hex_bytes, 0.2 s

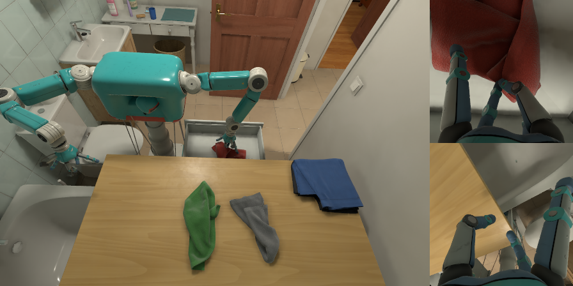R -604 881 456, 3 98 -17, -22 17 96, 31, tips 0 -22 123, 96 0 109, 0 22 123, -96 0 108. L 130 1127 751, -6 99 -8, -59 -10 -80, 0, tips 0 2 124, 81 0 120, 0 -5 127, -80 0 120. Base. Camera 1881, 4 82 57, 100 -4 0

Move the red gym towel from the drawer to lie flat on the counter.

800800800800800800C2280080080080080080080080080080080080081D812777800800800FFF800800800800800800800800800800800800800800800
